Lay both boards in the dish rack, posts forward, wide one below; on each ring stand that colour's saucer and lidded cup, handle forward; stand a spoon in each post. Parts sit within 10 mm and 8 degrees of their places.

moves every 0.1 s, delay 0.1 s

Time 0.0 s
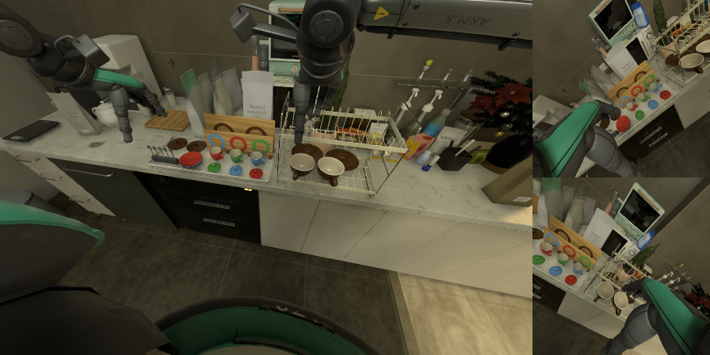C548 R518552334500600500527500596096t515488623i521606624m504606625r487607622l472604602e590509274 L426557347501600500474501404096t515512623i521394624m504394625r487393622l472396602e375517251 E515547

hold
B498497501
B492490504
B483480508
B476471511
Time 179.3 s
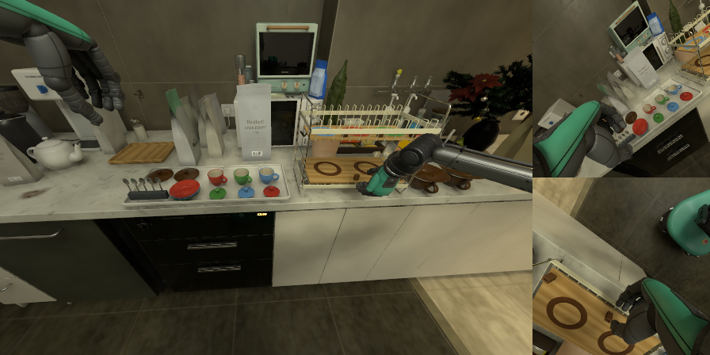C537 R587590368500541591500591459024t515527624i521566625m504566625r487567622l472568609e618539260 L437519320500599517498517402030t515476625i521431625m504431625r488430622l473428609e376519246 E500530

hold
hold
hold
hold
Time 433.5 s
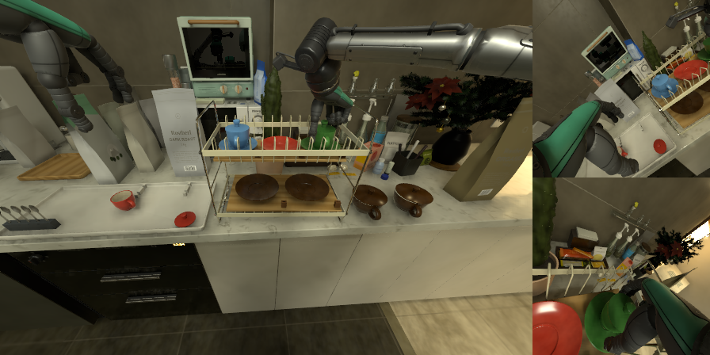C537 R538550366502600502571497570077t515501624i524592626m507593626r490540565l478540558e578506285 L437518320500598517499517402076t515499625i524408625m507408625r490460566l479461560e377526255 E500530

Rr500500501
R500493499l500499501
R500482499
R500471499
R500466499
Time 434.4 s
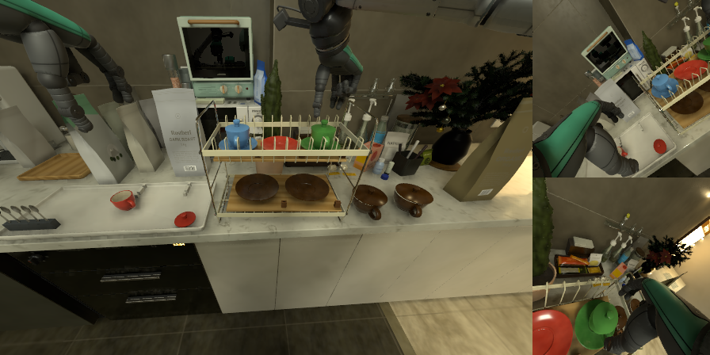C537 R538530365502600502571497570077t515501624i524592626m507593626r490540566l478539559e574501283 L437518320500598517499517402076t515499625i524408625m507408625r490460566l479461560e377526254 E500530

R500480495
hold
R500498500
hold
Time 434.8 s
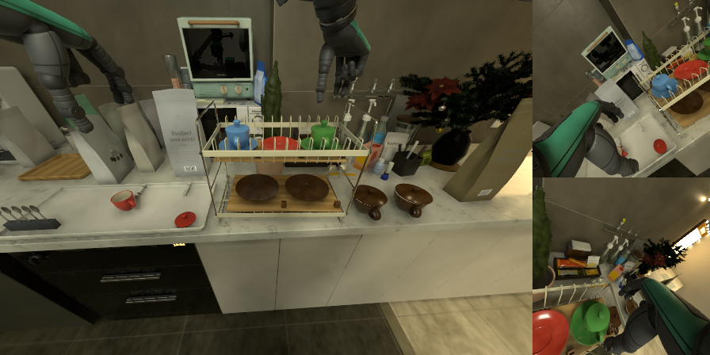C537 R538523364502600502571497570077t515501624i524592626m507593626r490540566l478539559e573497282 L437519320500598518499518402076t515499625i524408625m507408625r490460566l479461560e377527255 E500530

hold
hold
R500515503500495501500t500499500i500501500m500501500
R501531507499490501500
R502542509498488502500
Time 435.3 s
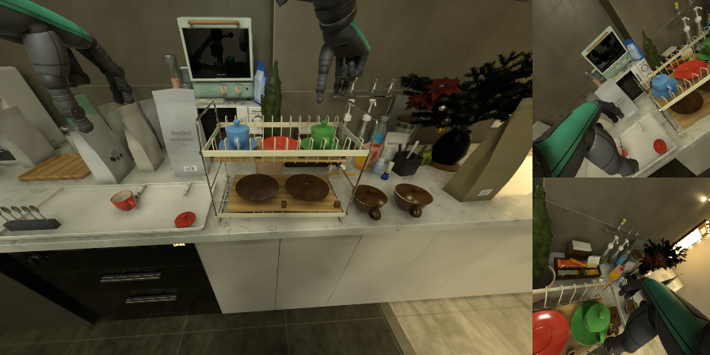C537 R538525364502600502570497571077t515501624i524592626m507593626r490540566l478539559e574498282 L437519320500598518499518402076t515499625i524408625m507408625r490460566l479461560e377527255 E500530

R502540508499490502500e517515503
R501535505500494501500e513512501
R500529501e508508501
R500525500
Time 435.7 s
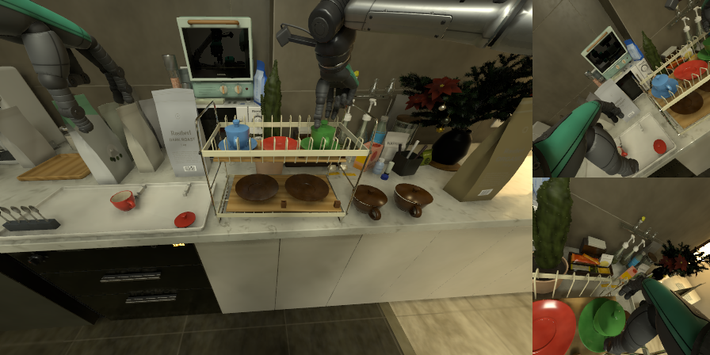C537 R538541367500600500560500580078t515500624i524593626m507594626r490540566l478539559e580504283 L437518320500598517499517402076t515499625i524408625m507408625r490460566l479461560e377526254 E500530

R500520500
R500513500
hold
R500500500
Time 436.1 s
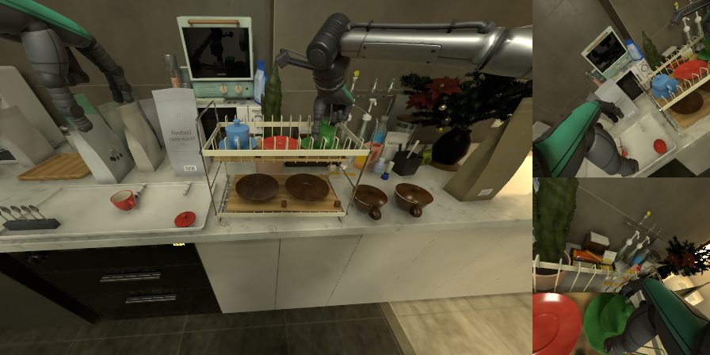C537 R538549367500600501559499580078t515500624i524593626m507594626r490540566l478539559e582507284 L437518320500598518499518402076t515499625i524408625m507408625r490460566l479461560e377526255 E500530

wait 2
Rt500506500i500495500m500495500
Rt500511500i500490500m500489500
Rt500512500i500489500m500488500
Rt500511500i500489500m500489500
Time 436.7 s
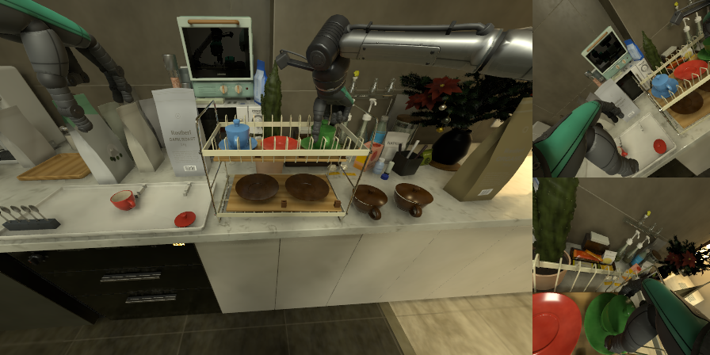C537 R538549367500600501560500580068t515505624i524588626m507588626r490540566l478539559e582507284 L437518320500598517499517402076t515499625i524408625m507408625r490460566l479461560e377526255 E500530

Rt500503500i499500500m500499499
Rt501510500i499499500m500497499r500501498l501500498
Rt501519498i499495499m499493498r500500497
Rt501519497i500492499m499491498r500500497l501501497
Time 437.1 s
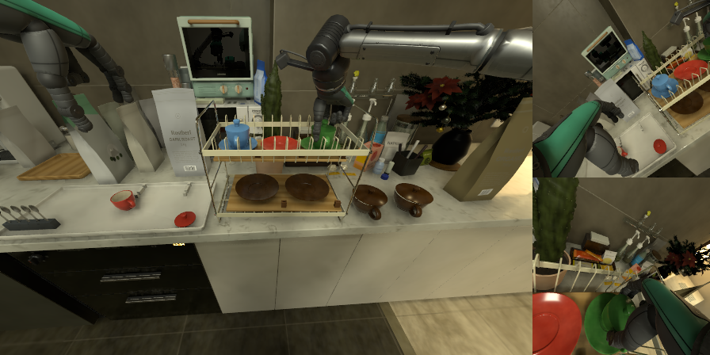C537 R538549367500600501560500580056t515512625i523582626m507583625r490540566l479539559e582507284 L437518320500598517499517402076t515499625i524408625m507408625r490460566l479461560e377526255 E500530

Rt501521496i500488498m500487497r500500497
Ri499487498m500486497r500500497l501500498
Ri499488499r500500497l500500498
Rt500522496r500500497l500500498
